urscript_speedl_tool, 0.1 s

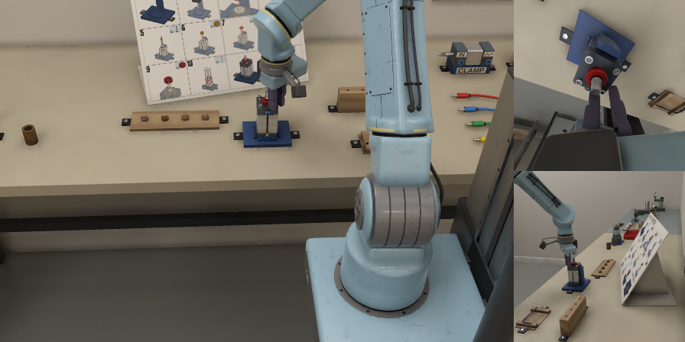R 45 792 1139, 0 100 0, 74 0 67, 13. Camera 901, 1 66 75, 100 -1 0

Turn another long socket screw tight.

speedl(in_tool([-0.012, 0.013, 0.000, 0.01, -0.01, -2.08]), a=5)
rq_move(209)
